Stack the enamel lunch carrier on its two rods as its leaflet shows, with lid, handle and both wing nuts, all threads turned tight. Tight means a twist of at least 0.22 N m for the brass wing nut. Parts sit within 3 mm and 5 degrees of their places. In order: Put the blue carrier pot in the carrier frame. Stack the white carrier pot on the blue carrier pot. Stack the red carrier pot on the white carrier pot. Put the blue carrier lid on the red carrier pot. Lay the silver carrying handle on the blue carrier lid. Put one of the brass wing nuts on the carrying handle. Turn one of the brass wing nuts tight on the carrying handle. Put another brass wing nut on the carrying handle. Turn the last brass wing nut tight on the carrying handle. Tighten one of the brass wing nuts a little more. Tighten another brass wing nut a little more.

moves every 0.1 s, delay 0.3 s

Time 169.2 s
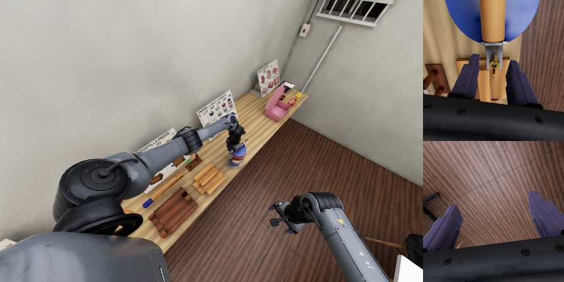C554 R577684272500600500450500587094e573588205 L533706375500600500563500422039e475614333 E560554

L500501500500442500500e496513491
L500501499500441500500
L499501499500441500500
L500500500500442500500
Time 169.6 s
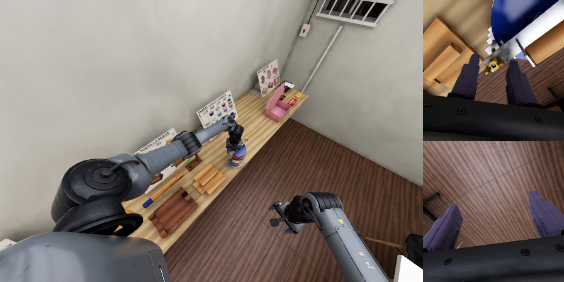C554 R576684272500600500450500587094e573588205 L533706375500600500600500500039e473618331 E560554

L501500500500442500500
L501500500500442501500
L500500500500442501500
L500500500501442500500
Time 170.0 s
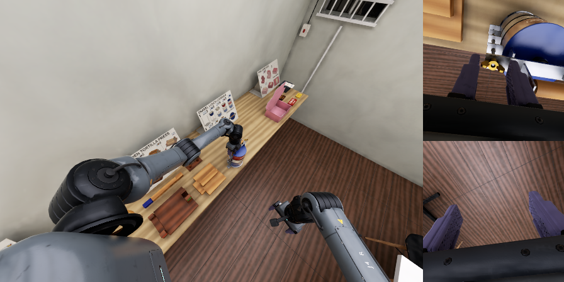C554 R576685272500600500450500587094e573588205 L533706375500600499553500585039e472626325 E560554

L499501499501442500500
L500501499500441500500
L501500500500441500500
L501500501501442500500
